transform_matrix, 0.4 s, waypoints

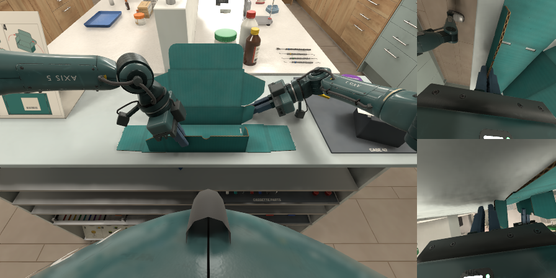R 590 -141 922, 0 86 -51, -100 0 0, 9. L 432 66 953, -1 -35 -94, 100 0 -1, 3. Base. Head 0 50. Camera 106 0 1347, 64 0 -76, 0 -100 0
right matrix: 0.001 -1.000 -0.004 0.590 -0.508 -0.004 0.862 -0.141 -0.862 0.001 -0.508 0.922; gripper: 0.009
left matrix: -0.007 1.000 -0.010 0.432 0.937 0.003 -0.348 0.066 -0.348 -0.012 -0.937 0.953; gripper: 0.003
base: 0.000 0.000 0.000
head: 0.000 0.871

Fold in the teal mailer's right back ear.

right matrix: -0.001 -1.000 -0.005 0.555 -0.537 -0.003 0.843 -0.145 -0.843 0.003 -0.537 0.922; gripper: 0.042
left matrix: -0.007 1.000 -0.022 0.432 0.937 -0.001 -0.349 0.066 -0.348 -0.023 -0.937 0.949; gripper: 0.002
